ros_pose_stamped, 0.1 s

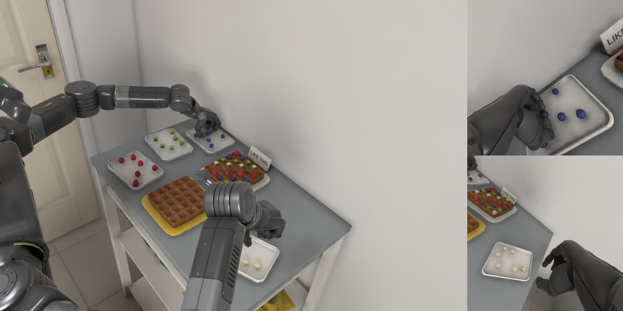R 492 -281 173, 0 0 -100, 98 18 0, 12, tips 15 27 125, 15 66 126, 6 44 74, -10 40 66, -22 39 60. L 698 301 4, 4 1 -100, -99 -14 -4, 9, tips 18 -30 106, 18 -64 107, 6 -43 74, -10 -40 66, -21 -39 60. Base. Camera 145 -672 827, 44 63 -63, 85 -53 6
right_pose: {position: {x: 0.4922, y: -0.2813, z: 0.1733}, orientation: {x: -0.641, y: -0.768, z: 0.000, w: 0.003}}
right_gripper: {position: 0.0124}
right_thumb: {thumb_x: 0.0150, thumb_y: 0.0273, thumb_z: 0.1246}
right_index: {index_x: 0.0151, index_y: 0.0658, index_z: 0.1256}
right_middle: {middle_x: 0.0062, middle_y: 0.0437, middle_z: 0.0742}
right_ring: {ring_x: -0.0097, ring_y: 0.0401, ring_z: 0.0659}
right_little: {little_x: -0.0216, little_y: 0.0392, little_z: 0.0596}
left_pose: {position: {x: 0.6982, y: 0.3014, z: 0.0038}, orientation: {x: -0.755, y: 0.655, z: -0.010, w: 0.015}}
left_gripper: {position: 0.0089}
left_thumb: {thumb_x: 0.0176, thumb_y: -0.0297, thumb_z: 0.1063}
left_index: {index_x: 0.0179, index_y: -0.0638, index_z: 0.1073}
left_middle: {middle_x: 0.0062, middle_y: -0.0434, middle_z: 0.0744}
left_ring: {ring_x: -0.0100, ring_y: -0.0399, ring_z: 0.0664}
left_little: {little_x: -0.0215, little_y: -0.0391, little_z: 0.0595}
base: {forward: 0.0000, left: 0.0000, turn_left: 0.000}

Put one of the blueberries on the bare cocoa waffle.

right_pose: {position: {x: 0.4921, y: -0.2812, z: 0.1733}, orientation: {x: -0.641, y: -0.768, z: 0.000, w: 0.002}}
right_gripper: {position: 0.0123}
right_thumb: {thumb_x: 0.0152, thumb_y: 0.0277, thumb_z: 0.1244}
right_index: {index_x: 0.0153, index_y: 0.0659, index_z: 0.1256}
right_middle: {middle_x: 0.0062, middle_y: 0.0436, middle_z: 0.0742}
right_ring: {ring_x: -0.0097, ring_y: 0.0401, ring_z: 0.0661}
right_little: {little_x: -0.0213, little_y: 0.0393, little_z: 0.0598}
left_pose: {position: {x: 0.6977, y: 0.3009, z: 0.0028}, orientation: {x: -0.755, y: 0.656, z: -0.011, w: 0.015}}
left_gripper: {position: 0.0062}
left_thumb: {thumb_x: 0.0176, thumb_y: -0.0327, thumb_z: 0.1063}
left_index: {index_x: 0.0179, index_y: -0.0618, index_z: 0.1073}
left_middle: {middle_x: 0.0062, middle_y: -0.0439, middle_z: 0.0743}
left_ring: {ring_x: -0.0101, ring_y: -0.0399, ring_z: 0.0660}
left_little: {little_x: -0.0210, little_y: -0.0384, little_z: 0.0596}
base: {forward: -0.0001, left: -0.0001, turn_left: 0.000}
